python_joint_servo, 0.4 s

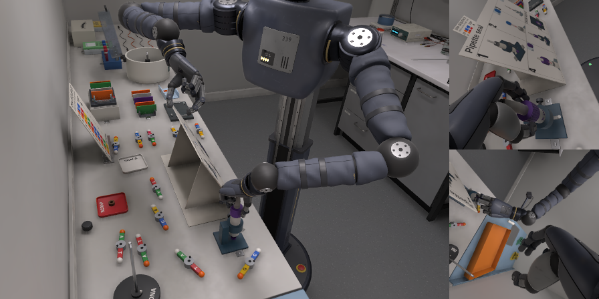R joints 80 61 -76 132 84 -42 -69, 461 -83 447, 77 28 -58, -46 87 -19, 37, tips 15 20 124, 24 72 126, 6 73 125, -10 40 66, -22 39 60. L joints 53 42 -84 98 92 -52 -59, 407 89 145, -1 1 -100, 23 97 1, 39, tips 15 -20 124, 24 -74 125, 6 -74 125, -10 -40 66, -22 -39 59. Torso joints 902. Base. Camera 1081 496 902, -68 -47 -57, -60 80 6
right.servo_j([1.389, 1.071, -1.331, 2.308, 1.460, -0.736, -1.213])
right.gripper.move(0.037)
right.move_thumb(0.015, 0.020, 0.124)
right.move_index(0.024, 0.072, 0.126)
right.move_middle(0.006, 0.073, 0.125)
right.move_ring(-0.010, 0.040, 0.066)
right.move_little(-0.022, 0.039, 0.060)
left.servo_j([0.927, 0.732, -1.470, 1.716, 1.601, -0.916, -1.028])
left.gripper.move(0.039)
left.move_thumb(0.015, -0.020, 0.124)
left.move_index(0.024, -0.074, 0.125)
left.move_middle(0.006, -0.074, 0.125)
left.move_ring(-0.010, -0.040, 0.066)
left.move_little(-0.022, -0.039, 0.059)
torso.move(0.902)
base.move(0.000, 0.000, 0.000)

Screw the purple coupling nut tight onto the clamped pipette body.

right.servo_j([1.388, 1.072, -1.332, 2.310, 1.458, -0.735, -1.212])
right.move_index(0.024, 0.073, 0.126)
right.move_middle(0.006, 0.072, 0.125)
right.move_ring(-0.010, 0.040, 0.067)
left.servo_j([0.507, 0.775, -1.097, 1.980, 0.802, -0.882, -0.008])
left.move_index(0.024, -0.073, 0.125)
left.move_ring(-0.010, -0.040, 0.065)
